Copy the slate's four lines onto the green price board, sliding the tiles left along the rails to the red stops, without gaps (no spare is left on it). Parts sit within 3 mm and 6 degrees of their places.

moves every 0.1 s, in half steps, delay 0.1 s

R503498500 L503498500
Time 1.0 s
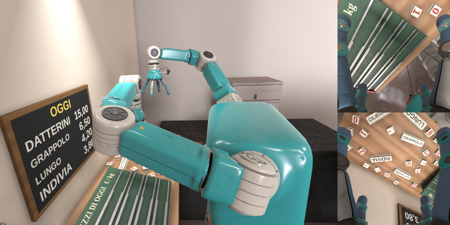C518 R475559517500600500479500402126t500427623i572500623m500572623r428500623e545521530 L460587430501600499521500598126t500573623i573500623m500427623r427500623e462547359

R503494500 L503494500
R501484499e496500507 L503484500e500488500
R503472497e495492512 L501472499e503476500
R503464500e496482510 L501464499e503464500
R503456500e496476507 L503456500e506458500
R503446500e493472504 L503444500e507452501
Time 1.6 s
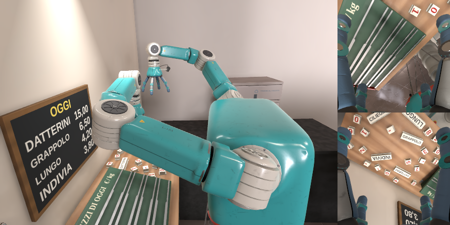C518 R475554516500600500479500402126t500427623i572500623m500572623r428500623e544519532 L460582430501600499521500598126t500573623i573500623m500427623r427500623e463542359

R503446500e494470503 L503448500e504456501
R501454499e496468504 L501454499e503460500
R501458499e497466503 L501458499e503458500
R501458499e497468503 L500456500e503458500
R503456500e497468503 L501456499e503460500
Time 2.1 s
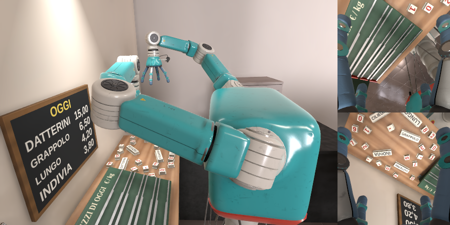C518 R475541516500600500479500402126t500427623i572500623m500572623r428500623e542510532 L460569430501600499521500598126t500573623i573500623m500427623r427500623e464529359

R501458501e497468503 L503460500e501462499
R501458499e497468503 L503458500e503460500
R501460499e497468503 L500460500e503462500
R503460500e497470503 L501460499e501462499
R501462501e497470503 L503462500e500464500
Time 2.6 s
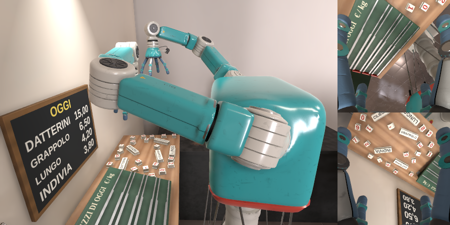C518 R475530516500600500479500402126t500427623i572500623m500572623r428500623e541501533 L460558430501600499521500598126t500573623i573500623m500427623r427500623e465518359

R500458500e496470504 L503458500e500462500
R501456499e496468504 L501456499e500458500
R501456499e496466504 L500454500e501456499
R503454500e496468504 L501454499e500458500
R503456500e496470504 L503458500e500460500
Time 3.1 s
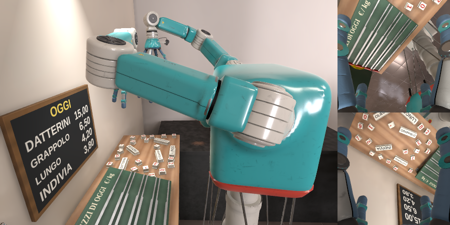C518 R475519517500600500479500402126t500427623i572500623m500572623r428500623e540492534 L460547430501600499521500598126t500573623i573500623m500427623r427500623e465507359

R501464499e497472506 L503466500e499462499
R501478499e496484507 L503476500e499474499
R503488500e495498506 Le499488499
hold
hold
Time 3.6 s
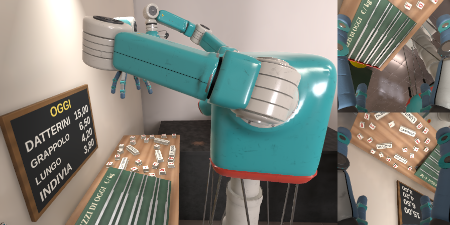C518 R475512517500600500479500402126t500427623i572500623m500572623r428500623e539487536 L460539430501600499521500598126t500573623i573500623m500427623r427500623e465499359

L501494499
hold
hold
B500500502
B499500505
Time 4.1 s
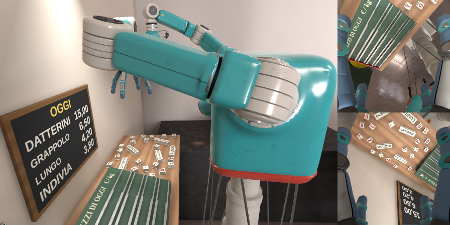C518 R475512517500600500479500402126t500427623i572500623m500572623r428500623e539487536 L460539430501600499521500598126t500573623i573500623m500427623r427500623e465499359

B498500510
B497500515
B496501520
B495501524
R501498499 B494502528
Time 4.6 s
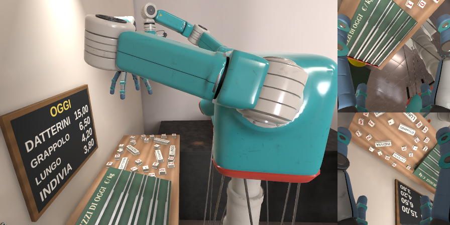C518 R472512514500600500483500401126t500427623i572500623m500572623r428500623e535487535 L460539426501600499518500598126t500573623i573500623m500427623r427500623e468499356

R500498497 L501498499 B493503532
B492504536
B492505542
R503496500 B491506548
B490507553
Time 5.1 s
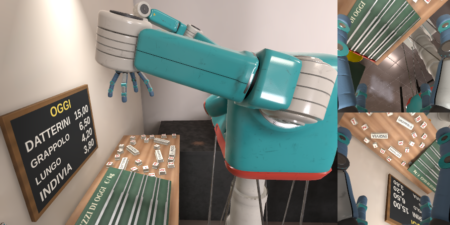C518 R465512504500600500494500400126t500427623i572500623m500572623r428500623e525487532 L462539416501600500507500600126t500573623i573500623m500427623r427500623e477499347

B489508559
R499498499 B488510565
L500498497 B487511570
B487512576
B487514583
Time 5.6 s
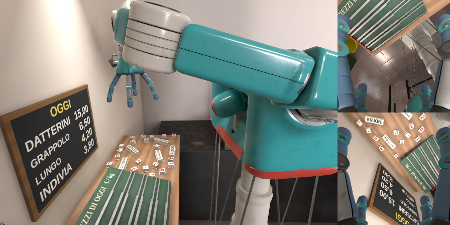C518 R455512488500600500510500401126t500427623i572500623m500572623r428500623e509487526 L467539400501600500491500600126t500573623i573500623m500427623r427500623e493499335

R500498497 B486515587
B486517593
L503496500 B486518597
B486520600
R499498499 B487522604
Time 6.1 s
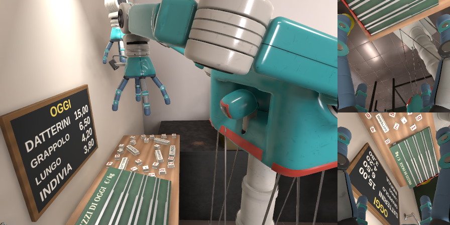C518 R446512463500600500533500406126t500427623i572500623m500572623r428500623e490487512 L478539380501600500468500595126t500573623i573500623m500427623r427500623e519499322

B488523605
R499498499500498500500 L499498499500498500500 B487525608
B486527609
B485529610
L501498501 B485531611
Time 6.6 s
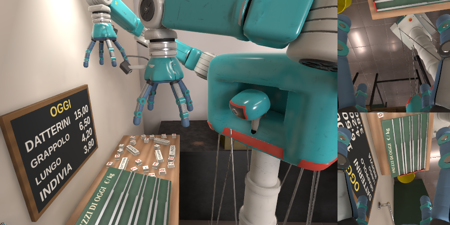C518 R441512428500600500559500420126t500427623i572500623m500572623r428500623e469487488 L495539358501600500441500581126t500573623i573500623m500427623r427500623e551499315

B485533612
B484535615
R501498499 B483537616
B483540615
B483542614
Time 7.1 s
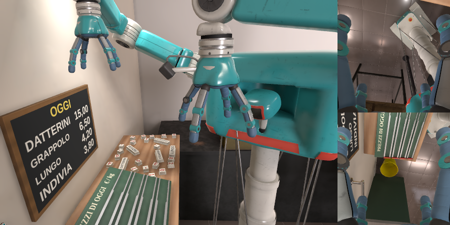C518 R446512390500600500582500442126t500427623i572500623m500572623r428500623e454487456 L520539341501600500419500558126t500573623i573500623m500427623r427500623e586499317

B483545614
L501498499 B482547614
B482549614
B482552613
B482554612
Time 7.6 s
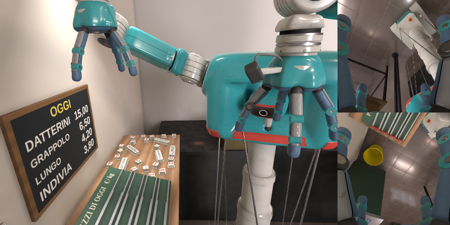C518 R463512355500600500596500471126t500427623i572500623m500572623r428500623e450487419 L548539331501600501405500530126t500573623i573500623m500427623r427500623e619499329

B481557611
B481559611
R501498501 B482561608
B482564605
B482566605
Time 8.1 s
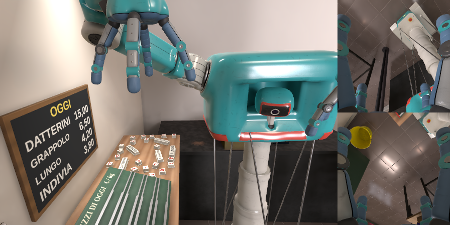C518 R489512326500600500600500501126t500427623i572500623m500572623r428500623e457487384 L577539330500600501400500500126t500573623i573500623m500427623r427500623e645499350

B483568603
B485571599
B487574596
B491575595
R500498500 B493577593
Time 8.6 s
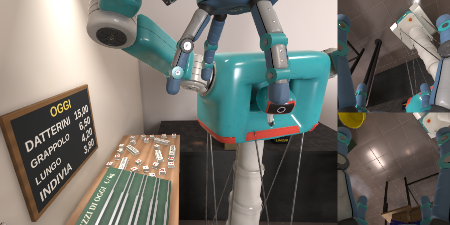C518 R518512311500600500596500528126t500427623i572500623m500572623r428500623e471487357 L601539338500600501404500473126t500573623i573500623m500427623r427500623e662499375

B494578592
B495579588
B496581581
B497584564
R501498499 B498586544
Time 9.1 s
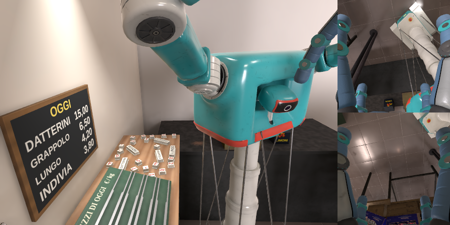C518 R553512300500600500584500554126t500427623i572500623m500572623r428500623e495487331 L626539349500600501415501447126t500573623i573500623m500427623r427500623e673499402

R492498500500502500500 L494496500500502500500 B498588531
B496589537
B494588558
B495588561
B496589559
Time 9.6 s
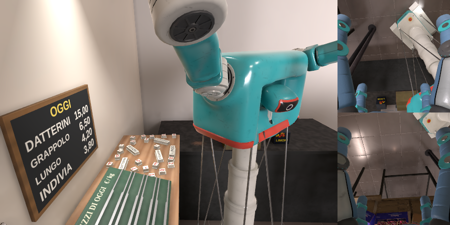C518 R564511299500600500579500561126t500427623i572500623m500572623r428500623e504487324 L632539355500600501421500439126t500573623i573500623m500427623r427500623e675499412

B498589548
B502591518
R496496499 L496500499 B502593493
B500594488
B497593500
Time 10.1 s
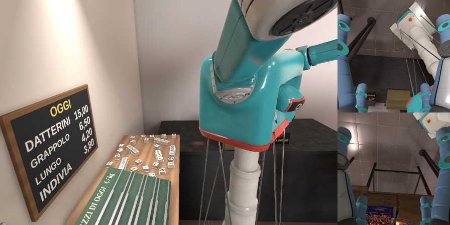C518 R589512296499600500568501573126t500427623i572500623m500572623r428500623e524487313 L647540363499600501431500428126t500573623i573500623m500427623r427500623e679499426

hold
B498590526
B500589510
B502588474
R477496498 B501589455
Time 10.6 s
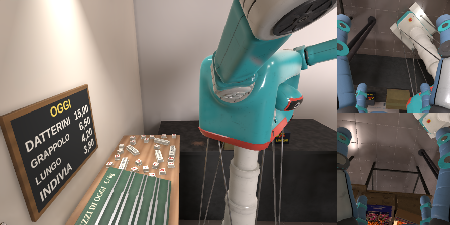C518 R595512299499600500566501575126t500427623i572500623m500572623r428500623e528487313 L651540367499600501433500425126t500573623i573500623m500427623r427500623e679499430

L470490505 B495585474
B493580497
R520496505 L517500505 B496580487
B497580478
B496581471
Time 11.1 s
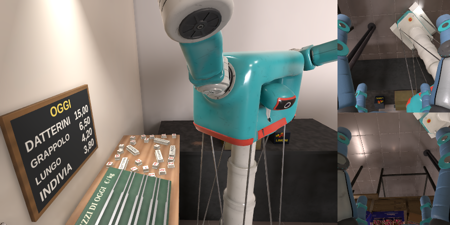C518 R565511303500600499579501562126t500427623i572500623m500572623r428500623e504487327 L633539359500600500421500439126t500573623i573500623m500427623r427500623e675499415

R488492510 B495578468
R496490519499500499500 B495575467
B495573461
R500504489 L500502489 B496573452
B496572447
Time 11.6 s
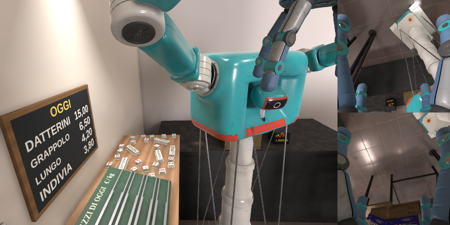C518 R535511313500600500590500544126t500427623i572500623m500572623r428500623e480487350 L613539353500600501410500457126t500573623i573500623m500427623r427500623e666499400

B495569449
B495565448
B496563443
B497561438
R496498502 B498559436
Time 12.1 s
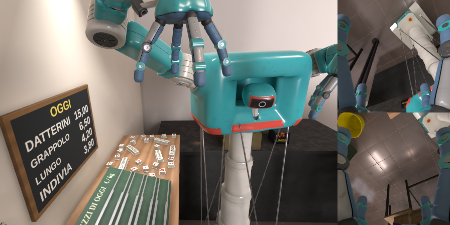C518 R499512335500600500599500517126t500427623i572500623m500572623r428500623e457487387 L585539353500600501401500484126t500573623i573500623m500427623r427500623e649499383

L502496504 B498555440
B498552440
B499550437
B499548437
B499545440
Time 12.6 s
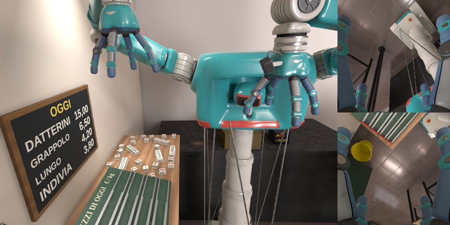C518 R468512371500600500599500485126t500427623i572500623m500572623r428500623e444487433 L555539360500600501401500515126t500573623i573500623m500427623r427500623e626499370

L501498501 B499542442
B498540436
L498500496 B497540421
R496496507 B494537425
B492532440
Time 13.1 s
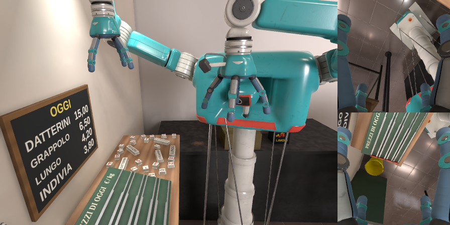C518 R450512404500600500591500459126t500427623i572500623m500572623r428500623e445487471 L532540371501600501409500541126t500573623i573500623m500427623r427500623e602499361

B492527457
R502500489 B494525455
B495525450
B495523452
B495521461
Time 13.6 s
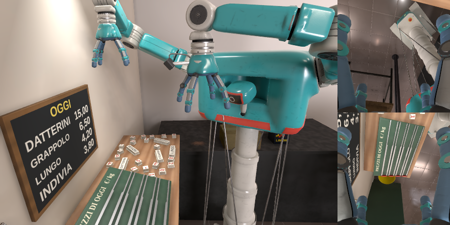C518 R444512437500600500580500439126t500427623i572500623m500572623r428500623e454487503 L516539386501600501421500561126t500573623i573500623m500427623r427500623e582499360

B496519466
B497518468
B498517470
B498516476
B498514482
